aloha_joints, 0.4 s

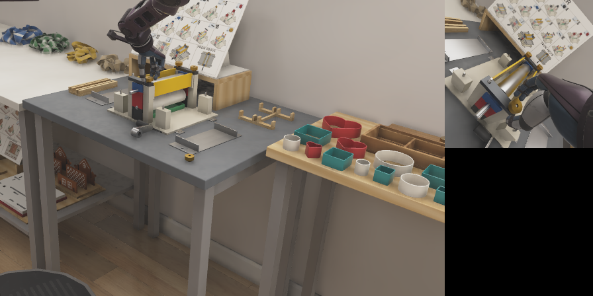R joints 76 25 -119 108 22 -54 90, 451 4 972, 0 0 -100, 91 42 0, 37, tips 12 14 104, 20 64 105, 6 63 105, -8 34 52, -18 33 48. Torso joints 855. Base. Camera -286 -1295 1415, 57 71 -40, 80 -60 8
[1.333, 0.444, -2.082, 1.879, 0.379, -0.949, 1.579, 0.46, 0.012, 0.014, 0.104, 0.020, 0.064, 0.105, 0.006, 0.063, 0.105, -0.008, 0.034, 0.052, -0.018, 0.033, 0.048, 0.855, 0.000, 0.000, 0.000]

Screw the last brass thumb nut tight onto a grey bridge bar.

[1.374, 0.456, -2.079, 1.921, 0.413, -0.966, 1.574, 0.44, 0.013, 0.015, 0.105, 0.021, 0.064, 0.105, 0.006, 0.063, 0.105, -0.008, 0.034, 0.055, -0.018, 0.033, 0.050, 0.854, 0.000, 0.000, 0.000]
